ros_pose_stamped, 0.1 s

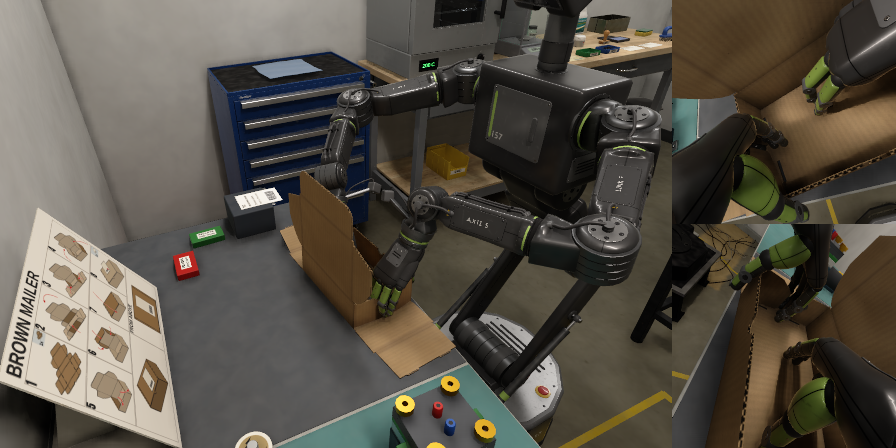R 531 -33 13, 3 5 -100, 32 95 5, 96, tips 14 -17 119, 24 106 124, 5 107 125, -10 40 66, -21 39 59. L 483 94 31, -24 -9 -97, -96 -13 25, 76, tips 13 0 125, 21 -88 127, 6 -94 126, -15 -97 121, -27 -95 107. Base. Camera 912 669 687, -38 -74 -56, -88 47 -3
right_pose: {position: {x: 0.5309, y: -0.0326, z: 0.0130}, orientation: {x: 0.162, y: 0.986, z: 0.026, w: 0.012}}
right_gripper: {position: 0.0960}
right_thumb: {thumb_x: 0.0139, thumb_y: -0.0171, thumb_z: 0.1191}
right_index: {index_x: 0.0239, index_y: 0.1063, index_z: 0.1238}
right_middle: {middle_x: 0.0054, middle_y: 0.1072, middle_z: 0.1249}
right_ring: {ring_x: -0.0099, ring_y: 0.0399, ring_z: 0.0664}
right_little: {little_x: -0.0213, little_y: 0.0393, little_z: 0.0594}
left_pose: {position: {x: 0.4832, y: 0.0939, z: 0.0305}, orientation: {x: 0.750, y: -0.649, z: -0.060, w: 0.115}}
left_gripper: {position: 0.0755}
left_thumb: {thumb_x: 0.0130, thumb_y: -0.0004, thumb_z: 0.1251}
left_index: {index_x: 0.0207, index_y: -0.0879, index_z: 0.1274}
left_middle: {middle_x: 0.0056, middle_y: -0.0938, middle_z: 0.1259}
left_ring: {ring_x: -0.0148, ring_y: -0.0973, ring_z: 0.1213}
left_little: {little_x: -0.0273, little_y: -0.0946, little_z: 0.1068}
base: {forward: 0.0000, left: 0.0000, turn_left: 0.000}

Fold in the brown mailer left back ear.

right_pose: {position: {x: 0.5296, y: -0.0376, z: -0.0007}, orientation: {x: 0.164, y: 0.986, z: 0.005, w: 0.002}}
right_gripper: {position: 0.0939}
right_thumb: {thumb_x: 0.0136, thumb_y: -0.0155, thumb_z: 0.1200}
right_index: {index_x: 0.0235, index_y: 0.1057, index_z: 0.1241}
right_middle: {middle_x: 0.0043, middle_y: 0.0968, middle_z: 0.1273}
right_ring: {ring_x: -0.0100, ring_y: 0.0399, ring_z: 0.0665}
right_little: {little_x: -0.0206, little_y: 0.0393, little_z: 0.0595}
left_pose: {position: {x: 0.4887, y: 0.0964, z: 0.0201}, orientation: {x: 0.754, y: -0.641, z: -0.067, w: 0.125}}
left_gripper: {position: 0.0764}
left_thumb: {thumb_x: 0.0150, thumb_y: -0.0026, thumb_z: 0.1261}
left_index: {index_x: 0.0207, index_y: -0.0944, index_z: 0.1264}
left_middle: {middle_x: 0.0037, middle_y: -0.0970, middle_z: 0.1259}
left_ring: {ring_x: -0.0127, ring_y: -0.0935, ring_z: 0.1219}
left_little: {little_x: -0.0273, little_y: -0.0944, little_z: 0.1068}
base: {forward: 0.0002, left: -0.0001, turn_left: 0.000}
